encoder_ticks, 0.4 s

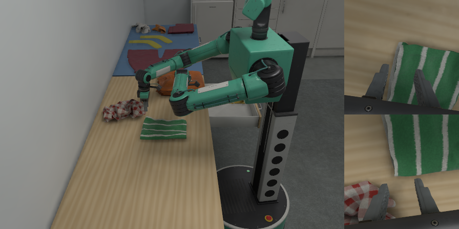R joints 53 35 -60 90 61 -95 53, 619 -218 894, 0 1 -100, 13 99 1, 41. L joints 72 -8 -99 90 -108 84 -87, 401 -193 897, 0 0 -100, 12 99 0, 40. Torso joints 716. Base. Camera 589 1340 1896, -7 -82 -57, -99 10 -3
2646,2452,1368,3075,2738,967,2646,41,2867,1956,924,3070,816,3004,1063,40,716,0,0,2048

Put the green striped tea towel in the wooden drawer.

2662,2375,1346,3043,2715,954,2689,48,2866,2051,920,3161,801,2999,1062,48,717,0,0,2048
